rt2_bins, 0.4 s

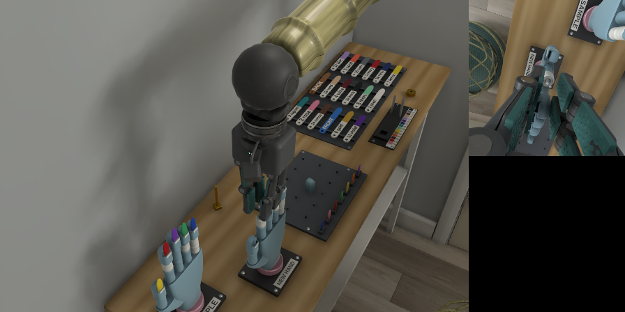R 470 403 212, -1 2 -100, 97 22 0, 17. Camera 107 793 791, 55 -50 -67, -70 -72 -3

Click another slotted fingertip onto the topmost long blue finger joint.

0 128 128 120 128 128 128 254
